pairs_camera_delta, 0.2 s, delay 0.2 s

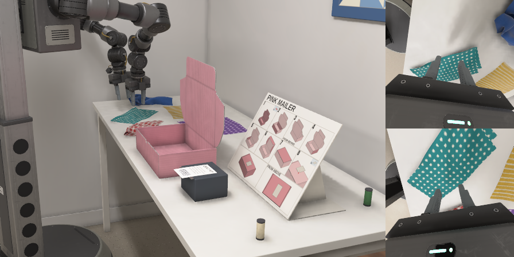R -260 -124 2304, -3 91 41, 82 -22 53, 42. L -346 -159 2422, 12 97 23, 82 -23 53, 42. Base. Camera 1412, 1 -96 -29

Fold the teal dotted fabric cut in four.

R: position x=+15 y=-1 z=+16 rotation rx=+0.0 ry=-13.7 rz=-1.8 | L: position x=+2 y=+9 z=-18 rotation rx=-2.3 ry=-13.3 rz=-3.5 | base forward=+0 left=+0 turn_left=+0.0
